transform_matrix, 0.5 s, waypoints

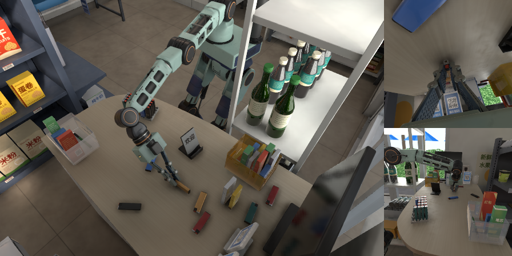R 670 402 27, -12 66 -74, -98 -18 0, 11. Base. Camera 923 775 866, -43 -47 -77, -74 67 0
matrix: 0.132 -0.984 -0.123 0.670 -0.733 -0.180 0.656 0.402 -0.668 0.003 -0.744 0.027; gripper: 0.011
base: 0.000 0.000 0.000

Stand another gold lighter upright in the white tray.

matrix: 0.151 -0.984 -0.093 0.670 -0.845 -0.178 0.505 0.385 -0.513 0.002 -0.858 0.099; gripper: 0.000
